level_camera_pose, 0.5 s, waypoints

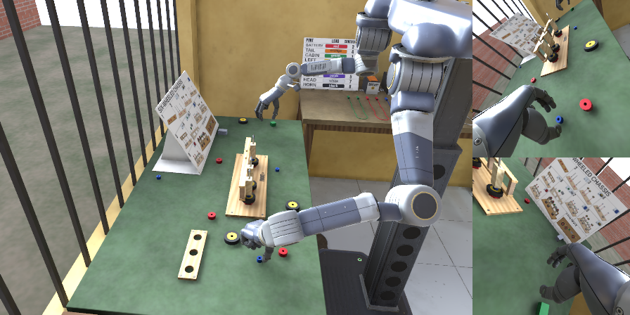R 154 705 1467, -3 100 0, -96 -3 -28, 45, tips 15 17 125, 24 76 126, 6 77 125, -10 40 66, -21 39 59. L 78 737 682, -2 100 5, 41 5 -91, 34, tips 15 -22 124, 24 -71 125, 6 -71 125, -10 -40 66, -21 -39 60. Base. Camera 776, 1 53 85, 100 -1 0
R538676617497600500404497472045t500500500i500500500m500500500r500500500l500500500 L520684420498600505541505409034t500500500i500500500m500500500r500500500l500500500 B500500500

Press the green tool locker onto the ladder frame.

R547683630497600499408497461044i500501500m500500501 Lm500501500r499500500
